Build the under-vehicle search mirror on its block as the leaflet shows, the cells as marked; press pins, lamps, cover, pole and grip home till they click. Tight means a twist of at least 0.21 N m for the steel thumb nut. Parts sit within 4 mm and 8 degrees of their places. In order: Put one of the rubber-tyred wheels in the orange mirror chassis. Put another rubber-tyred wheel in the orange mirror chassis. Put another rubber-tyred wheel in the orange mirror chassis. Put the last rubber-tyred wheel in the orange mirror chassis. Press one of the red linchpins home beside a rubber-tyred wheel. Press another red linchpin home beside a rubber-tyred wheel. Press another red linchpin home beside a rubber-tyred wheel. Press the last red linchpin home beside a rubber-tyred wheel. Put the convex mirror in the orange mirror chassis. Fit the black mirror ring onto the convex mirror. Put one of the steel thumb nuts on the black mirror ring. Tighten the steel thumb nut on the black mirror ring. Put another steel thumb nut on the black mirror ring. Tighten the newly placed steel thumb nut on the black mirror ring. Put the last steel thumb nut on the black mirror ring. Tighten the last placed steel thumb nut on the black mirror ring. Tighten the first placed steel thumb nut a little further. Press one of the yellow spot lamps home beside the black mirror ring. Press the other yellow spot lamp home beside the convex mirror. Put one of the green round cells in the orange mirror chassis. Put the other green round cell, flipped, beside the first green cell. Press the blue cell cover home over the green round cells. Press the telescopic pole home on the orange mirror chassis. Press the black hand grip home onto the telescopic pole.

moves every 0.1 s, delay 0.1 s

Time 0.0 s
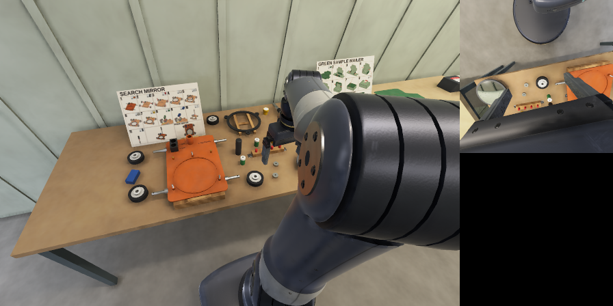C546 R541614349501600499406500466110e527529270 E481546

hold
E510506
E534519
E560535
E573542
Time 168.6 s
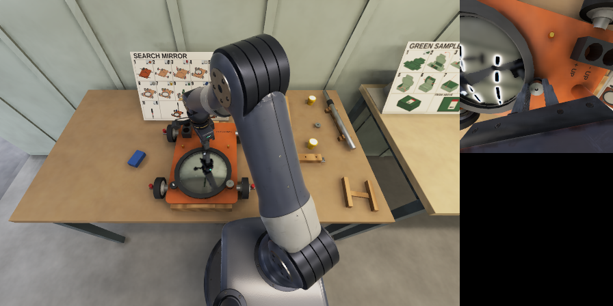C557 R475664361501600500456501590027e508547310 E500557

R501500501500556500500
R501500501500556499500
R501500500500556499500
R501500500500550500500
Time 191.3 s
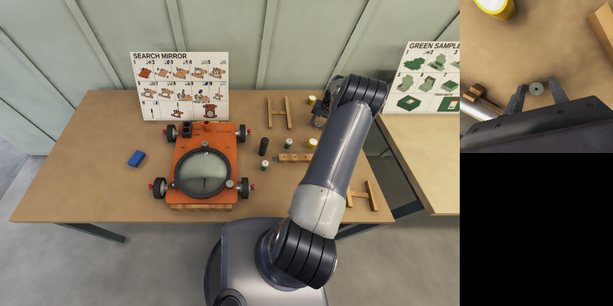C557 R605681401500600499412500548049e574579335 E500557

hold
hold
hold
hold
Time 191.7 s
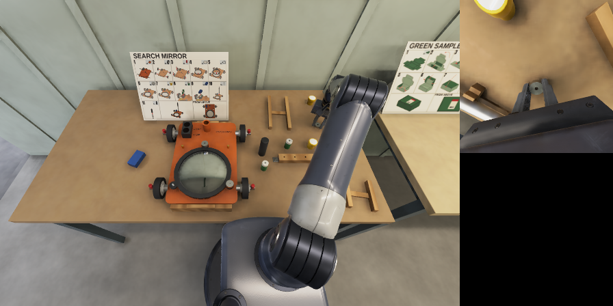C557 R605681401500600499413501548025e574579335 E500557

hold
R495485501500497500500
R487470503500493500500
R470463508500483500500
R454467510499474500500
R444474510499468500500
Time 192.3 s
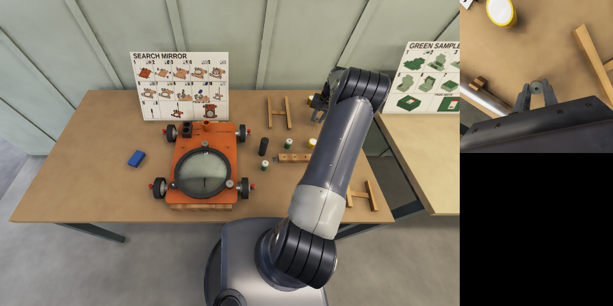C557 R598671403500600500407500536025e570573334 E500557

R440479509500465500500
R439484505500465501500
R438486503500465501500
R438489500500465500500
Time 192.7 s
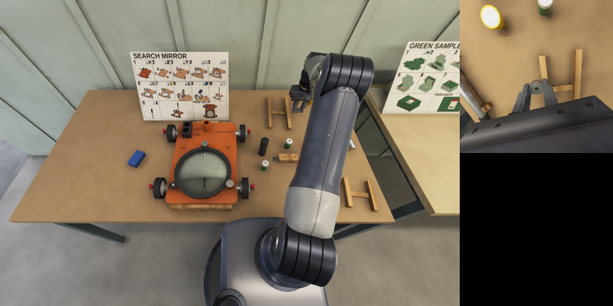C557 R573661407501600499401501486025e556565333 E500557

R438490496500464500500
R440491493500464501500
R441492491500465501500
R442493487500465500500
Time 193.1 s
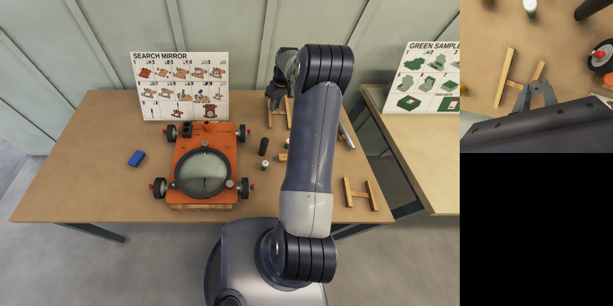C557 R546656406501600499422500437025e543559331 E500557

R443493484500464500500
R443494482500464501500
R446495480499465501500
R448496476499465500500
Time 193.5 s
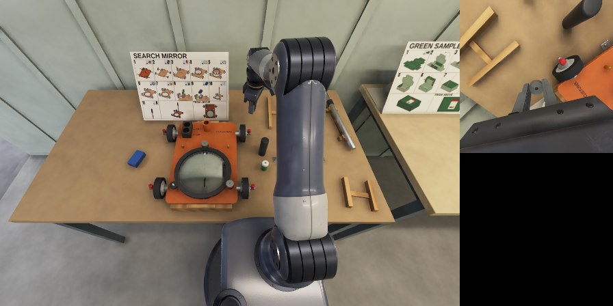C557 R521654399501600500466500406025e531554326 E500557

R449496474500464500500
R450496472500464501500
R452497470500464501500
R456498468500465500500
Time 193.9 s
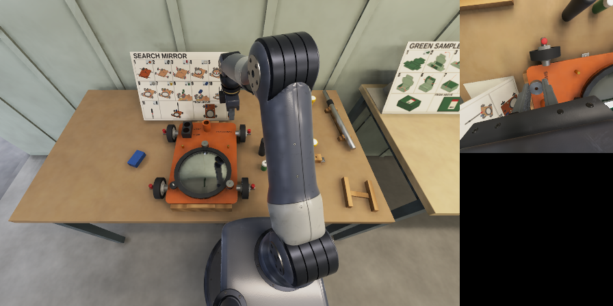C557 R499652388501600500520499402025e521549319 E500557

R457497465500464500500
R459498463499464501500
R462499462499465501500
R465499461500465500500
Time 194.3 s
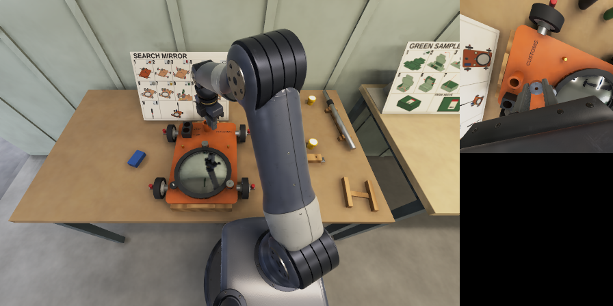C557 R480651373501600500568499427025e513545311 E500557

R467499460500465500500
R469500458499464500500
R472500457499464501500
R474501456500464501500
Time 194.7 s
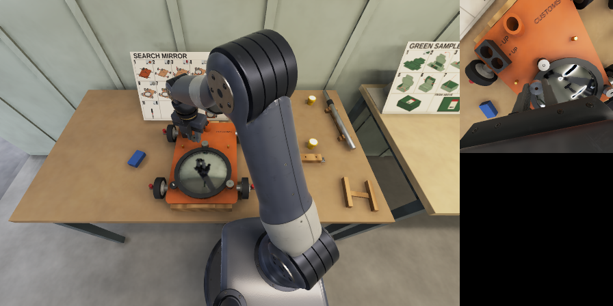C557 R465650355502600500596498472025e507542302 E500557

R477501455500465501500
R480502454499465500500
R483503455499465500500
R486505457500467500500
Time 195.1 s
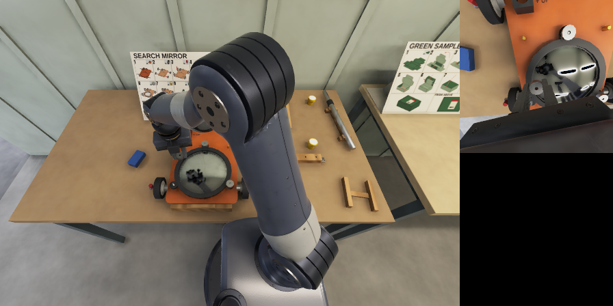C557 R455651336501600500597499526025e504539292 E500557

R489505463500471501500
R493506471499477501500
R496507480499485500500
R498505490500492500500
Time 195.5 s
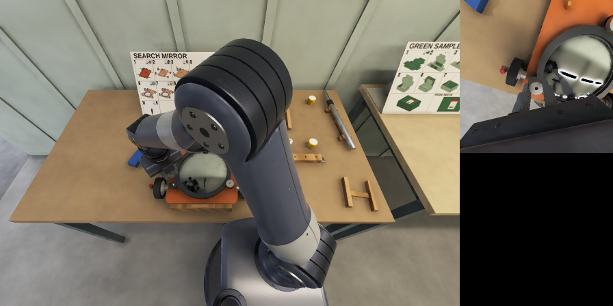C557 R450653320501600500576499565025e502537285 E500557

R500502497
hold
hold
hold
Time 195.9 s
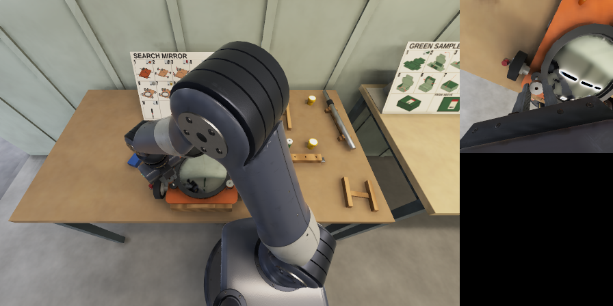C557 R449654317501600500571499570025e501537284 E500557

hold
R501500500
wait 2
R502510500
R502519499499501500500
R501520499
R501514500
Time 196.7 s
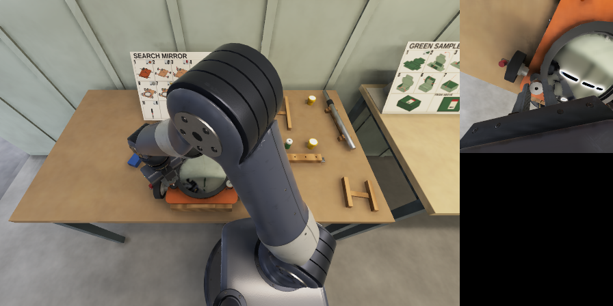C557 R450658317501600500572500570025e499538286 E500557

R501507500
R501502500
hold
hold
R501503500
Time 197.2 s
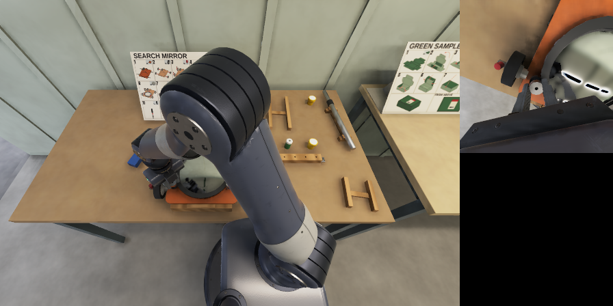C557 R450662317501600499572500569025e497540287 E500557

R501506500
R501505500
R501503500500503500500
R501503500500523500500
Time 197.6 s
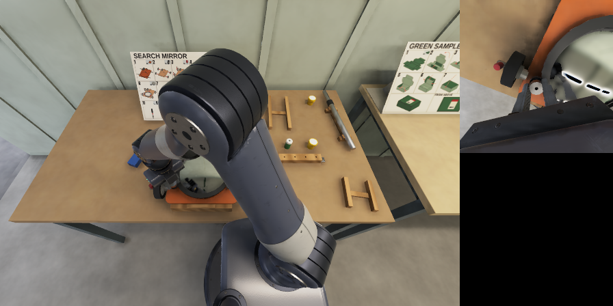C557 R450663317501600499572500569025e497540288 E500557

R501503500500544499500
R501503500500553499500
R501503500500555500500
R501503500500555500500
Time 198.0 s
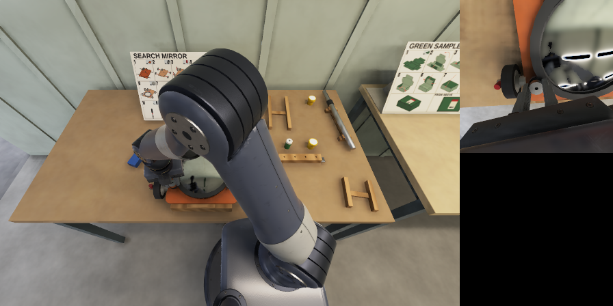C557 R450663317500600499599500513025e496540288 E500557

R501503500500556499500
R501503500500556499500
R501503500500556500500
R501503500500556500500
